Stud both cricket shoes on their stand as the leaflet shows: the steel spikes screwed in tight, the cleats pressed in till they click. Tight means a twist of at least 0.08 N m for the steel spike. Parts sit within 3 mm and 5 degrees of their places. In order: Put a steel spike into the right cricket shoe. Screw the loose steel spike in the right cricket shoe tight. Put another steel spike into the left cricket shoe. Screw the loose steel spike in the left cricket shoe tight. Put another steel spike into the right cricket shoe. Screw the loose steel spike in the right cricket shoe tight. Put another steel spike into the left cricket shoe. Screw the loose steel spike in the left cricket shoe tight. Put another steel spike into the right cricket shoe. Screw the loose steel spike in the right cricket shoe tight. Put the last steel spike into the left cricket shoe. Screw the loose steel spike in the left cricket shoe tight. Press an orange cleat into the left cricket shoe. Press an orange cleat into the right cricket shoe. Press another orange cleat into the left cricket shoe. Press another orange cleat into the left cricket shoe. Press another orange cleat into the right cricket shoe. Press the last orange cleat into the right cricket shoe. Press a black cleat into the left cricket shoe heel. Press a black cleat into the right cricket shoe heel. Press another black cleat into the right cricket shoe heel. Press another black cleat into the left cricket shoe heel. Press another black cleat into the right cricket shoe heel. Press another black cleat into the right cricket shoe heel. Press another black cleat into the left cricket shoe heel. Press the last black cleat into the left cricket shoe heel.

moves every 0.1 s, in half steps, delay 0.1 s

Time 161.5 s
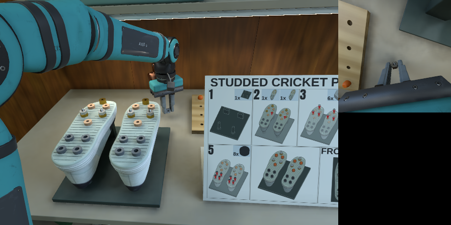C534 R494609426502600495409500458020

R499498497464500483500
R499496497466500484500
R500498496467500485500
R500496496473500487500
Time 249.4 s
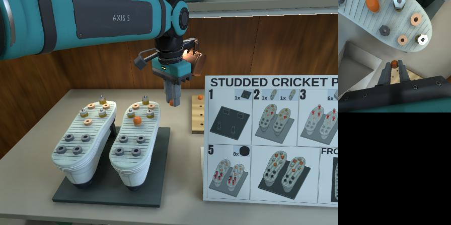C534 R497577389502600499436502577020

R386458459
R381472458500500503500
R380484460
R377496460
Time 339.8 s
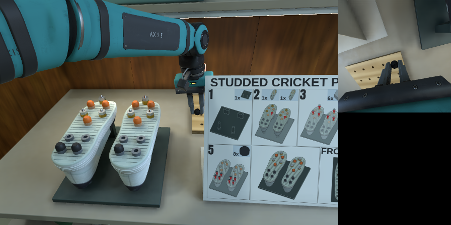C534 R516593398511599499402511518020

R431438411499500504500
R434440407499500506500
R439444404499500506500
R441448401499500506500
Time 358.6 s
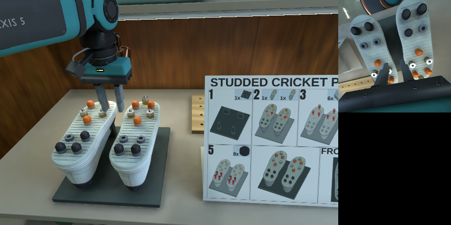C534 R464569372499600501401499514031

R592502582504498499500
R593506578506500497500
R592514577508500497500
R594526573510498499500
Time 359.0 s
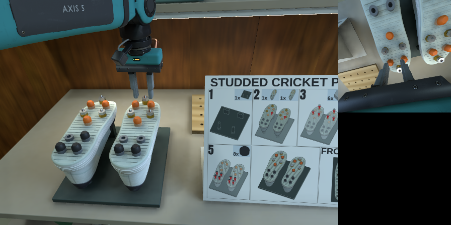C534 R481570387499600503401499513031

R591542567512498498500
R588556560512498499500
R583568554512500497500
R581574551512500497500
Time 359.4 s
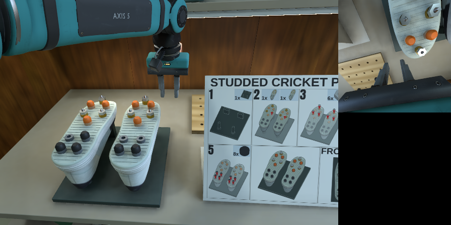C534 R499579400499600509401498512031

R581574553514498496500
R581568555512498497500
R581562561508498497500
R580554570
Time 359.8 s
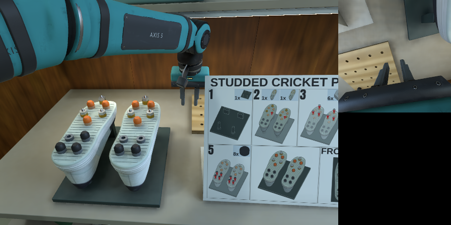C534 R515593411500599516401499511031

R581546576
R579538578500498498500
R572528573498498498500
R561520564496498498500
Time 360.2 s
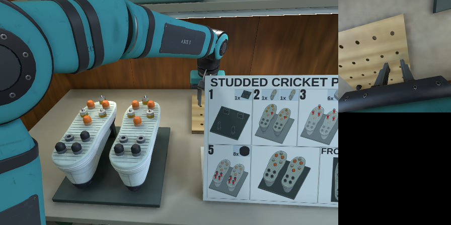C534 R530602426500599516400499510031

R545512550
R529506533
R516500517500500498500
hold
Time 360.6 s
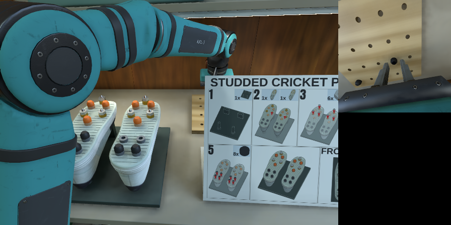C534 R538605435501599514400499509031

hold
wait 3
R498496496
hold
hold
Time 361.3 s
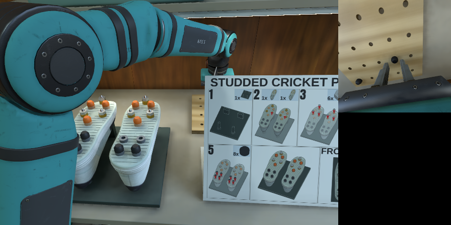C534 R539605435501599514400500509031

R498496498
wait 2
R498506498494500501500
R498516498488500501500
R500522500484500501500
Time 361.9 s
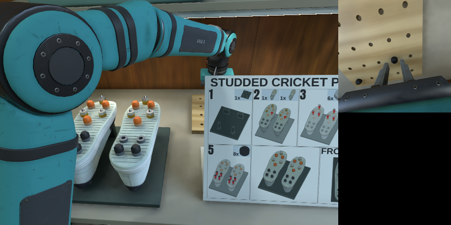C534 R539605435501599513400500509031

R500520500484500501500
R498514498486500501500
R498510498490500501500
R498506498
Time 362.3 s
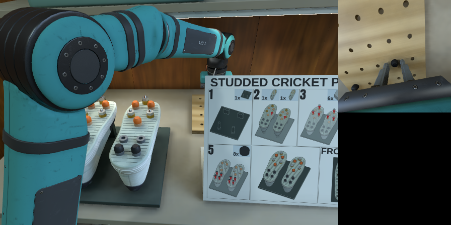C534 R539609435500600503400500509031

R498502498498500500500
hold
R498496498500500500478
R500496498
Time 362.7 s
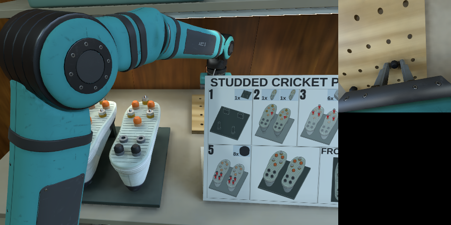C534 R539611435500600500400500509031

hold
hold
R498490498
R498476498
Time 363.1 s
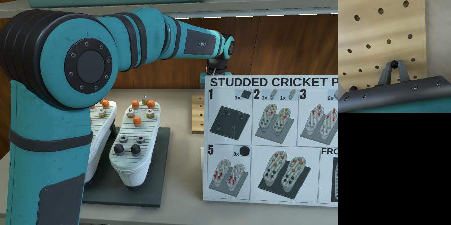C534 R539610435500600500400500509020

R498472498
hold
R500492498
hold
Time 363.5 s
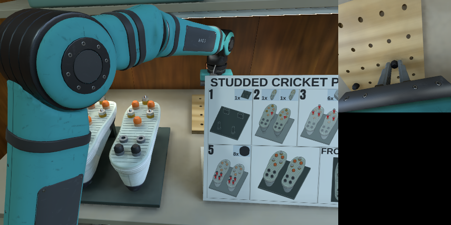C534 R539607435500600500400500509020

hold
R489494491502500500500
R478492480506500499500
R458484462512500499500
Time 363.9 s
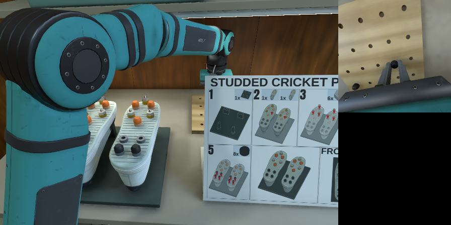C534 R538607435500600501400500509020

R439478447516498499500
R420468437518498498500
R408462434518498498500
R402456436516498499500
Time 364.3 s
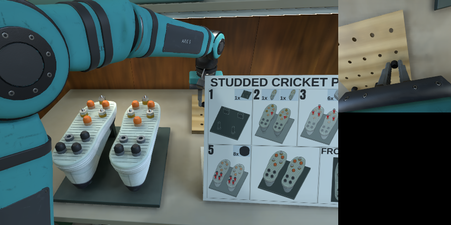C534 R526603425501599511400500508020

R399452440512498499500
R398446448508498499500
R396440456506498500500
R399432463502498500500
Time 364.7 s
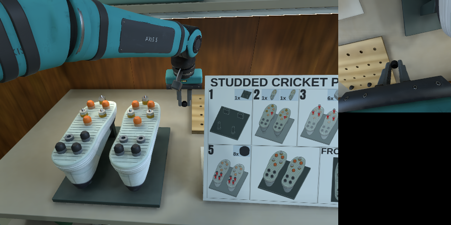C534 R506594414502598519400501507020

R400426469498498500500
R398426473494498500500
R398426474490498503500
R398434468486498503500
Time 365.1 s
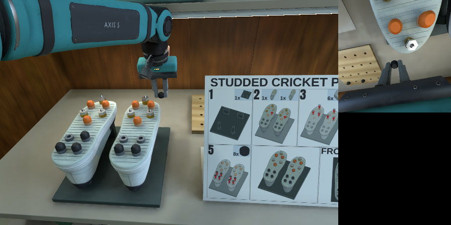C534 R487581409503598517400502506020

R400442457484498503500
R405458441484500503500
R412470424486500503500
R420482408488500503500
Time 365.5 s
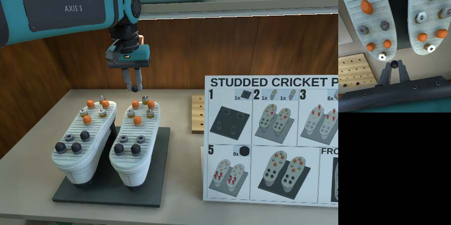C534 R469571400501600508400501505020

R425486398490500502500
R427488393
R427490393494500502500
R425496396
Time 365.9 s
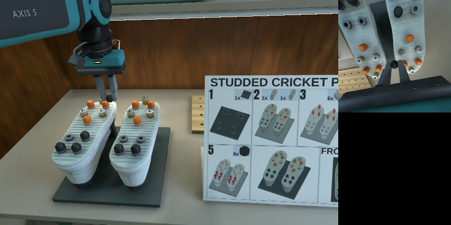C534 R454569381501600503400500505020

R425502399496502502500
R430508407
R440512421
R455514440498500500500
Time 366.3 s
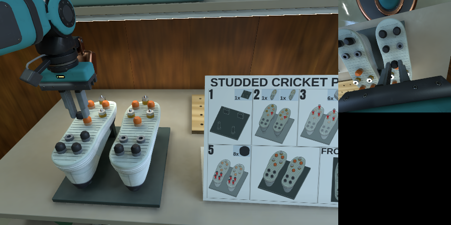C534 R440570362500600501400500505020

R470512460
R483506479
R494502492498500502500
R500498498
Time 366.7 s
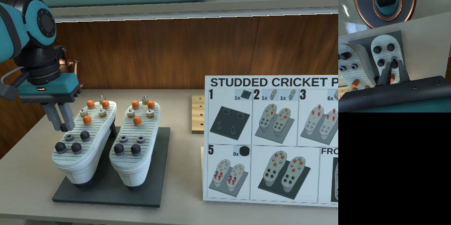C534 R435572356500600501400500505020

hold
hold
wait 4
R502506500
R502514500
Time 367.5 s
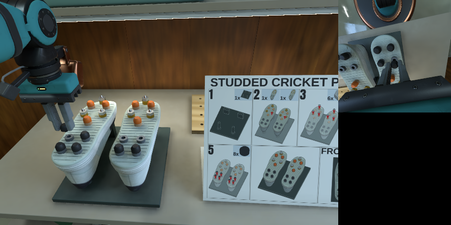C534 R435572356500600500400500505020

R502518500
R500516498
R500512498
R500510498
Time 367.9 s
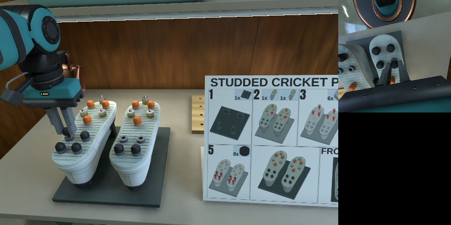C534 R435575356500600500400500505020

R500510498
R500510498
hold
hold
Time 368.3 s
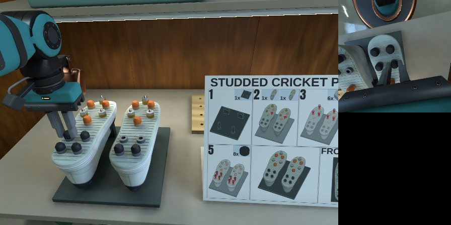C534 R435577356500600500400500505020

R502508500
R502514500
R502518500
R500522500
R500522500
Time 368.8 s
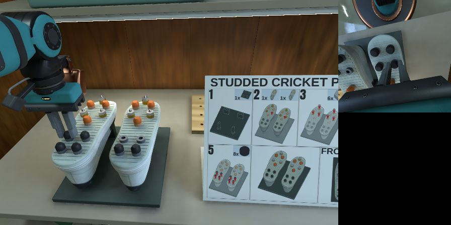C534 R435577356500600500400500505020

hold
R500512500
R500504500
R500498500500500500504
R500494500
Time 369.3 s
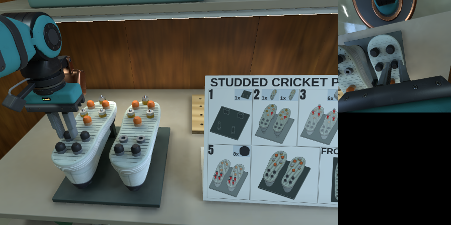C534 R435578356500600500400500505020

hold
R500492500
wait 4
R500492500500500500510
R500490500500500500506
hold
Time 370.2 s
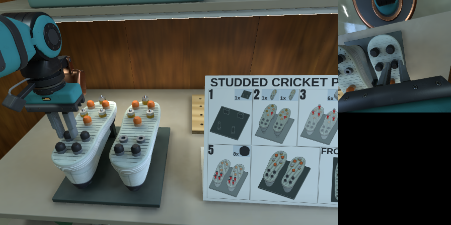C534 R435577356500600500400500505030

R502492498
R502486498
R502478500500500500505
R512472507502500500500
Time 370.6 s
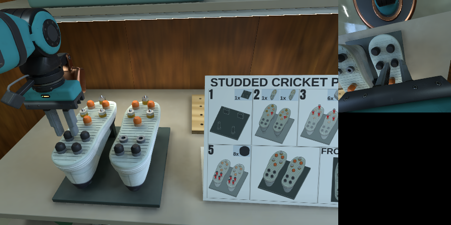C534 R435576356500600500400500505026

R527468519506500500500
R552468539510502499500
R575472556514502497500
R594480571518502497500
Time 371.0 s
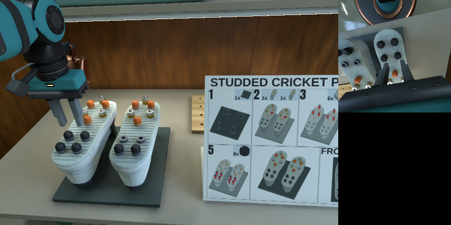C534 R440570359500600503400500506031

R603486574520502497500
R607490575520502497500
R609494575520502497500
R610500574520504497500
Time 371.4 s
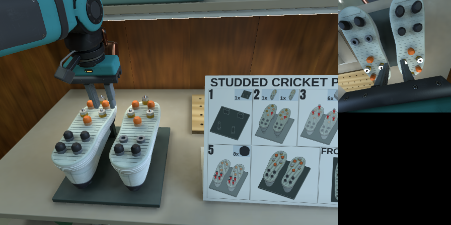C534 R458567374501599515400500507031

R610506572520504497500
R608516572520502496500
R606526567518502494500
R604538565514502495500
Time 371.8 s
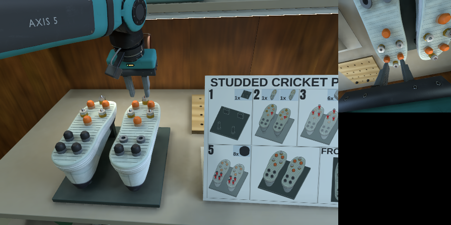C534 R479568388502596527400500509031

R602548563512502495500
R598554563
R595554565506502497500
R593548567
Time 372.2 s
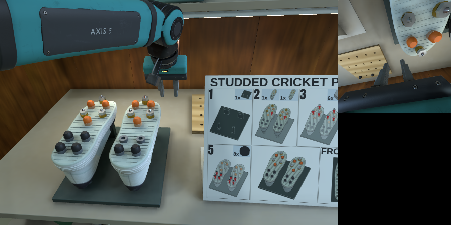C534 R499577400504594534401501510031

R596544569
R596544566500500500500
R599544564
R603544557498500500500
